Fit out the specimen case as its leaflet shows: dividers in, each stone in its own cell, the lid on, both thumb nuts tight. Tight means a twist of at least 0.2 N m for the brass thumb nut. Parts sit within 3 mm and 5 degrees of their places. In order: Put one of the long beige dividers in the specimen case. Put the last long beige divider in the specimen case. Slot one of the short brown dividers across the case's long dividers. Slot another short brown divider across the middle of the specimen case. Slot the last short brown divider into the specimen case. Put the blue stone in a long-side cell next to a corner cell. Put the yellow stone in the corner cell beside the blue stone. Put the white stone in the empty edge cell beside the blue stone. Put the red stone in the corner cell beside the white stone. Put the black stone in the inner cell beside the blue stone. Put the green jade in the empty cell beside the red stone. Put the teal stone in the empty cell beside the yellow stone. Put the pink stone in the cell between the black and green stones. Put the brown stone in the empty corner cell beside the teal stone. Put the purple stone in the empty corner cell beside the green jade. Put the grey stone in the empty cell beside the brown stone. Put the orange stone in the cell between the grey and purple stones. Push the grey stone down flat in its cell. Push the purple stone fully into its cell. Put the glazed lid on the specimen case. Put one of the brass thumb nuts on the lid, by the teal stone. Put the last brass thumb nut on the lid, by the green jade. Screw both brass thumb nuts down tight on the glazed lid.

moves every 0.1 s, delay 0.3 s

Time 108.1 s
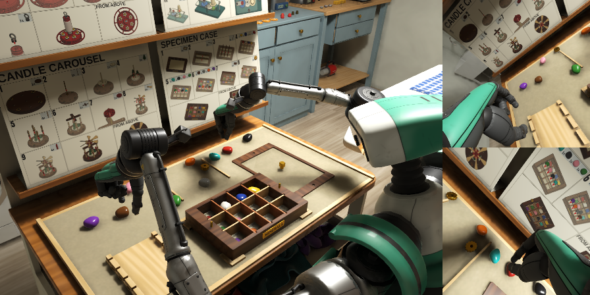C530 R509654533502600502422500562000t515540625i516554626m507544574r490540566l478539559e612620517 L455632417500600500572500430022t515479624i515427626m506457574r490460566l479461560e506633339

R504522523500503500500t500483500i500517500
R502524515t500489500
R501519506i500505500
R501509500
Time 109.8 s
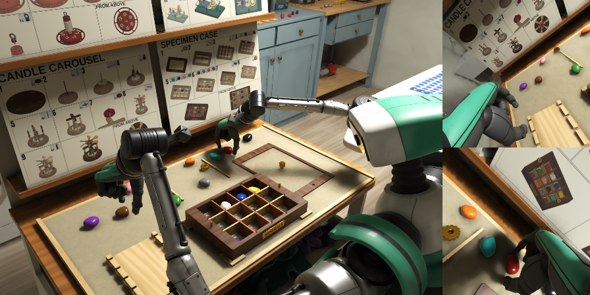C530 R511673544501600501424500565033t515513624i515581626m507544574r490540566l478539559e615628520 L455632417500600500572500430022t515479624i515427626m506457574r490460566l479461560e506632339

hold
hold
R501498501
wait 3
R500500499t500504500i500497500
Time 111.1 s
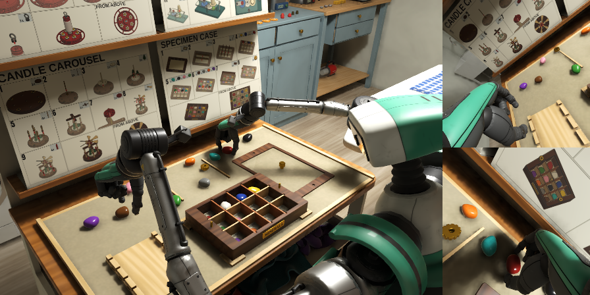C530 R511673544501600501424500565025t515519624i515576626m507544574r490540566l478539559e615628520 L455632417500600500572500430022t515479624i515427626m506457574r490460566l479461560e506632339

Rt500503499i500495499
R500499500t500508499i501491498m500500497r500500498l501501498
R500496500t501512498i502488497r500500497
R500487500t501512498m500500497l501501497
R500477499t501513498i501489498m500500497r500500497
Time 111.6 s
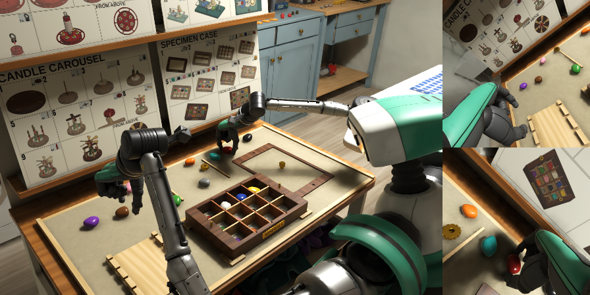C530 R511673544501600501424500565022t515520624i515571626m507544574r490540566l478539559e615628520 L455632417500600500572500430022t515479624i515427626m506457574r490460566l479461560e506632339

R500465495500497500500m500500497r500500497l500500498
R499459488500493499500m500500497r500500497l500500498
R497462474500491500500i501488497m500500497r500500497l500500498
R494472460500491500500e497486494
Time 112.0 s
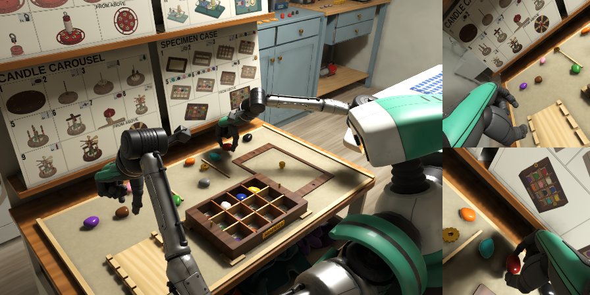C530 R511668544501600501424500565021t515521624i516570625m507544570r490540563l479540556e615627520 L455633417500600500572500430022t515479624i515427626m506457574r490460566l479461560e506632339

R493485451500491500500m500500497r500501497l500501498e495488494
R492494447500491499500e493492493
R492499446500490499500e491496493
R493499446500490500500m500501498r500501498l500501498e490497493
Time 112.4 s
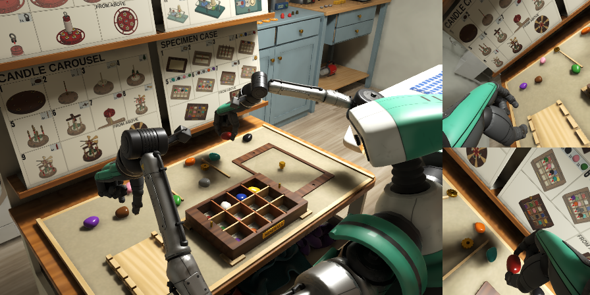C530 R509653531501600501417500555020t515522625i515571625m507544566r490540559l479540554e613620517 L455633417500600500572500430022t515479624i515427626m506457574r490460566l479461560e506633339

R493500446499491500500e487497491
R492499446499491500500e485497489
R492499446500490500500r499502499e484495487
R493501446500490499500
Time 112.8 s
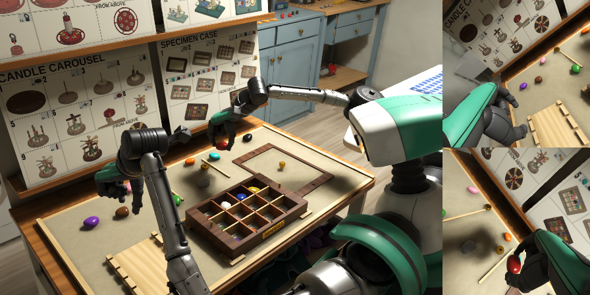C530 R505653509501600502410500543021t515521625i515571625m507544564r490541557l478541552e609618514 L455633417500600500572500430022t515479624i515427626m506457574r490460566l479461560e506633339

R492500447499491499500
R492499447499491500500
R493500446500490500500
R493501447500490500500e481497479
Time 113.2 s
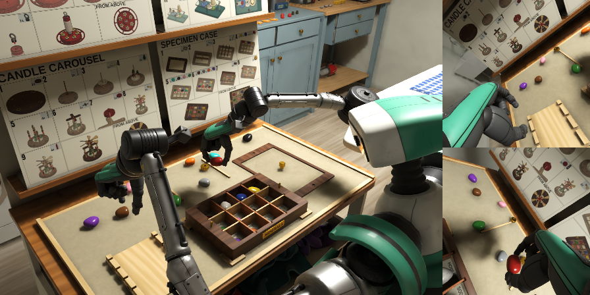C530 R501653487502600502405501531021t515521625i515571625m507545563r490543556l478542551e602617509 L455633417500600500572500430022t515479624i515427626m506457574r490460566l479461560e506633339

R493506451499491500500e483498480
R494511457499492500500
R496516471500494500500
R498517485500496500500
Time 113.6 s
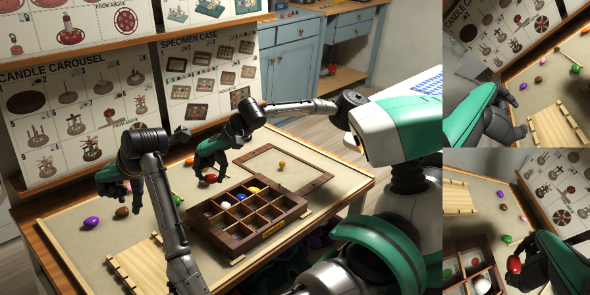C530 R497653466502600502402502518021t515521625i515571625m507545563r490543556l478542551e594616501 L455632417500600500572500430022t515479624i515427626m506457574r490460566l479461560e506633339

R500511495
R500503499
hold
hold
